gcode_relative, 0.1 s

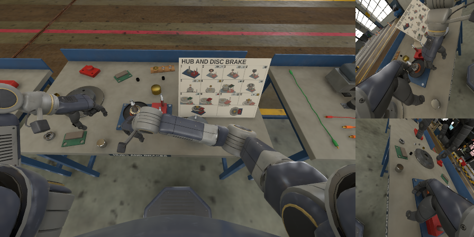R 369 185 97, 0 -1 -100, 56 83 -1, 51, tips 15 14 124, 24 79 125, 6 80 126, -10 40 66, -21 39 60. L 379 312 208, 1 0 -100, -71 71 0, 45, tips 15 -5 124, 15 -88 126, 6 -44 74, -10 -40 66, -21 -39 60. Base. Head 0 57. Camera 103 2 654, 54 0 -84, 0 -100 0

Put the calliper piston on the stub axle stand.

T1 G91 G1 X-0.6 Y27.5 Z-6.4 A0.0 B0.1 C0.6 S51.2
T2 G91 G1 X0.0 Y0.0 Z0.0 A0.0 B0.0 C0.0 S45.1
